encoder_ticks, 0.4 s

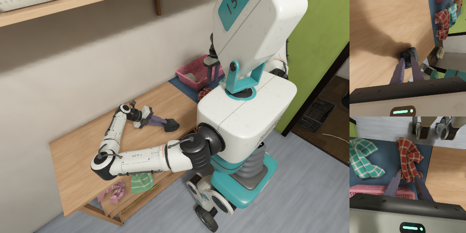R joints 127 60 -118 117 -72 87 -121, 392 -275 150, 0 0 -100, 12 99 0, 45. L joints 74 53 -86 93 126 -72 7, 418 132 45, -26 -66 -70, -26 -65 71, 20. Torso joints 300. Base. Camera -118 419 773, 54 -38 -75, -66 -75 -9
3493,2728,709,3377,1231,3035,671,45,2894,2652,1072,3102,3477,1234,2128,20,300,0,0,2048

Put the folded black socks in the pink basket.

3493,2729,709,3378,1231,3035,671,45,2943,2684,1079,3113,3441,1187,2163,23,300,0,0,2048
